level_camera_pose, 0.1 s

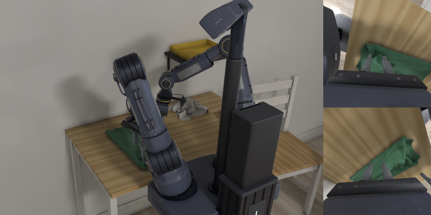R 9 865 1474, -12 99 0, -3 0 -100, 28. L -82 884 1323, 0 100 0, -74 0 67, 31. Base. Camera 985, 1 47 88, 100 -2 0
R502716619488599500497500400028 L479721581500600500426500567031 B500500500

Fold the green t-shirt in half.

R506717612487599498511500401031 L481722578500600500432500573031
